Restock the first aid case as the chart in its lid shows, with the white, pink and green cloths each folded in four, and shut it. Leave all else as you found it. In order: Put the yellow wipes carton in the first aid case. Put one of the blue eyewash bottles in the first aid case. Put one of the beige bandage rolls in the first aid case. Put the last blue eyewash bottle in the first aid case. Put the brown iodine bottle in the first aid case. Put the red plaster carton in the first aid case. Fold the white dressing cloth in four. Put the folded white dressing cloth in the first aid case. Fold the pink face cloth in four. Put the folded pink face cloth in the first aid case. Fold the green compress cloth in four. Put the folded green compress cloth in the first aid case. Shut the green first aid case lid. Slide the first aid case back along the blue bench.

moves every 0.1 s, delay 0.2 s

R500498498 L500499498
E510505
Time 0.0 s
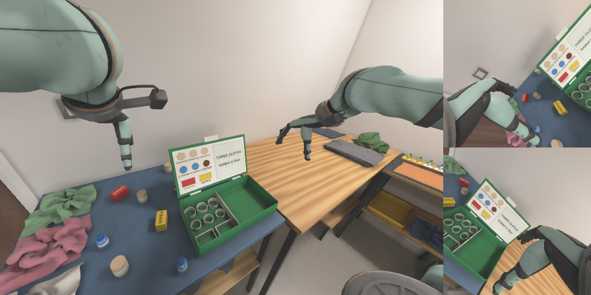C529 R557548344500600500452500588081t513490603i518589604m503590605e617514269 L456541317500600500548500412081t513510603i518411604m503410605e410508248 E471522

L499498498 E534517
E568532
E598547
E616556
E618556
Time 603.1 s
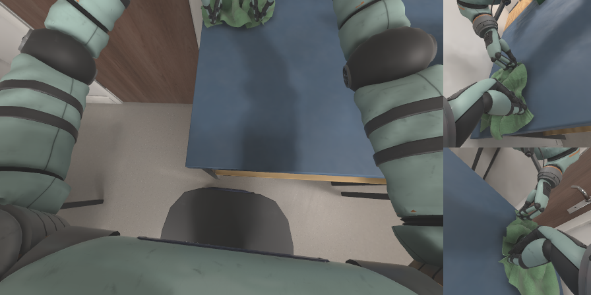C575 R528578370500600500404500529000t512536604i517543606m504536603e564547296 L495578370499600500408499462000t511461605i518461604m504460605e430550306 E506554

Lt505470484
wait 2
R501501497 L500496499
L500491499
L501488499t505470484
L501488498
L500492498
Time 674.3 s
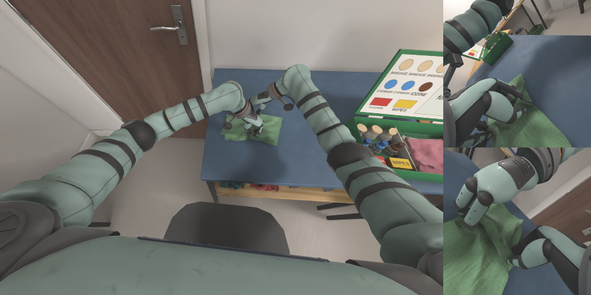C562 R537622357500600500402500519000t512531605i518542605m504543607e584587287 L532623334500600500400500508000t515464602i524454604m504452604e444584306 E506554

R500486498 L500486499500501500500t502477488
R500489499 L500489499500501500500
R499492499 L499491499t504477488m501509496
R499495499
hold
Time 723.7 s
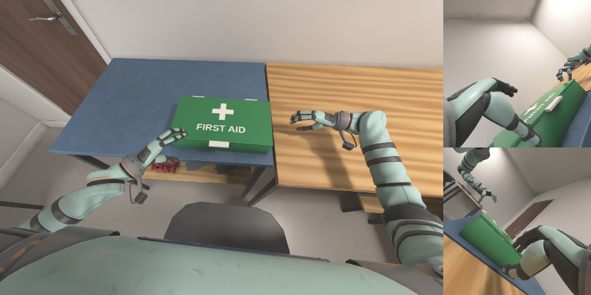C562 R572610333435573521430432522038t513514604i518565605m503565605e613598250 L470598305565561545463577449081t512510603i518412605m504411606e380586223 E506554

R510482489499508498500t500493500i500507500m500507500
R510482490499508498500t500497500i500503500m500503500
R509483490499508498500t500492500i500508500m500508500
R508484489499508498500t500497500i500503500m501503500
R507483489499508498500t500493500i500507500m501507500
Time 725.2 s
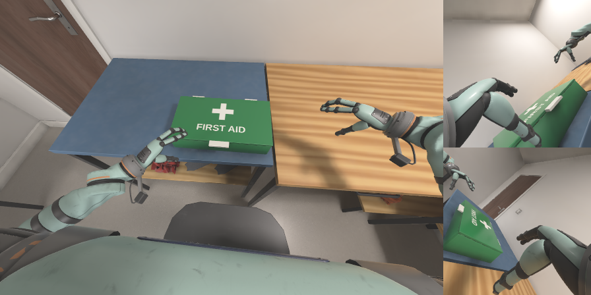C562 R584588320456581539439441553081t512490603i518588605m503589606e627586224 L470598305565561545463577449081t512510603i518412605m504411606e380586224 E506554

R499498499500500500500
hold
hold
hold
hold
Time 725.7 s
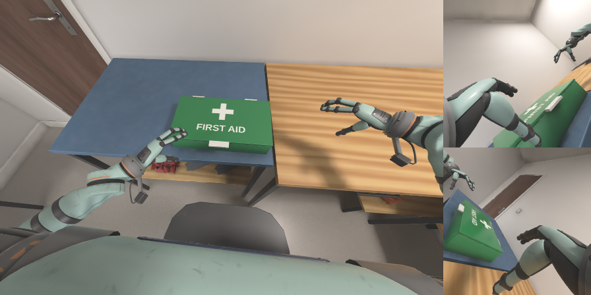C562 R584588320456581539439442553081t512489603i518589604m503590606e627585224 L470598305565562545463577449081t512510603i518412605m504411606e380586224 E506554

hold
hold
hold
hold
hold
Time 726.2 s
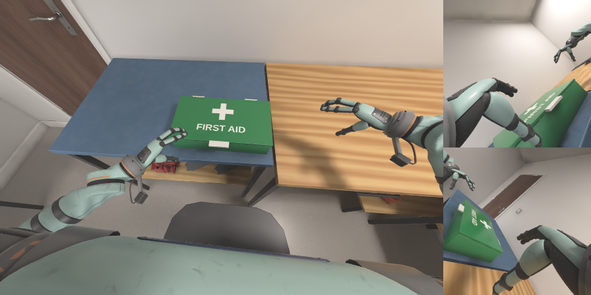C562 R584588320456581539439441553081t512489603i518589604m503590606e627585224 L470598305565562545463577449081t512510603i518412605m504411606e380586224 E506554

done
